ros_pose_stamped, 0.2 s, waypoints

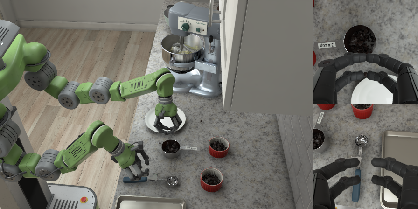R 620 -191 116, 57 8 -82, 15 -99 0, 19, tips 19 -18 131, 18 18 131, -18 18 131, -18 -18 131. L 685 49 79, 9 -27 -96, -98 13 -13, 0, tips 18 6 132, 18 -6 133, -18 -11 131, -18 10 131. Camera 792 -962 1136, -11 74 -66, 99 12 -3
right_pose: {position: {x: 0.6198, y: -0.1915, z: 0.1157}, orientation: {x: -0.951, y: -0.069, z: -0.301, w: 0.023}}
right_gripper: {position: 0.0192}
right_thumb: {thumb_x: 0.0188, thumb_y: -0.0176, thumb_z: 0.1311}
right_index: {index_x: 0.0184, index_y: 0.0176, index_z: 0.1307}
right_middle: {middle_x: -0.0184, middle_y: 0.0181, middle_z: 0.1306}
right_ring: {ring_x: -0.0184, ring_y: -0.0179, ring_z: 0.1309}
left_pose: {position: {x: 0.6849, y: 0.0493, z: 0.0795}, orientation: {x: 0.646, y: -0.750, z: 0.132, w: 0.053}}
left_gripper: {position: 0.0000}
left_thumb: {thumb_x: 0.0184, thumb_y: 0.0063, thumb_z: 0.1321}
left_index: {index_x: 0.0184, index_y: -0.0056, index_z: 0.1325}
left_middle: {middle_x: -0.0184, middle_y: -0.0107, middle_z: 0.1310}
left_ring: {ring_x: -0.0184, ring_y: 0.0096, ring_z: 0.1313}

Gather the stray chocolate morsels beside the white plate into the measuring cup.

right_pose: {position: {x: 0.6198, y: -0.1909, z: 0.1147}, orientation: {x: -0.951, y: -0.069, z: -0.301, w: 0.020}}
right_gripper: {position: 0.0198}
right_thumb: {thumb_x: 0.0188, thumb_y: -0.0174, thumb_z: 0.1312}
right_index: {index_x: 0.0184, index_y: 0.0174, index_z: 0.1305}
right_middle: {middle_x: -0.0184, middle_y: 0.0174, middle_z: 0.1308}
right_ring: {ring_x: -0.0184, ring_y: -0.0178, ring_z: 0.1309}
left_pose: {position: {x: 0.6914, y: 0.0166, z: 0.0727}, orientation: {x: 0.617, y: -0.772, z: 0.145, w: 0.046}}
left_gripper: {position: 0.0003}
left_thumb: {thumb_x: 0.0184, thumb_y: 0.0034, thumb_z: 0.1299}
left_index: {index_x: 0.0184, index_y: 0.0001, index_z: 0.1294}
left_middle: {middle_x: -0.0184, middle_y: -0.0069, middle_z: 0.1293}
left_ring: {ring_x: -0.0184, ring_y: 0.0057, ring_z: 0.1295}
